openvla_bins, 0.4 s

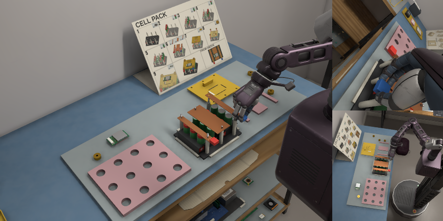R 243 18 1089, -8 70 71, -78 40 -48, 14, tips 12 26 104, 20 53 105, 5 53 105, -8 36 47, -18 35 43. Base. Camera 1708, -4 -76 -65

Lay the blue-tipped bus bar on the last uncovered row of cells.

128 134 133 125 129 126 0 128 128 128 128 128 128 128 128 128 128 128 128 128 128 128 128 128 128
